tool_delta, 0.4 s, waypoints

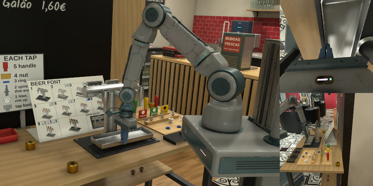R -40 538 1232, -2 100 2, -62 -3 78, 3. Base. Camera 581, 1 24 97, 100 -6 0

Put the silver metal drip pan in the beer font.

R500500501499499500497
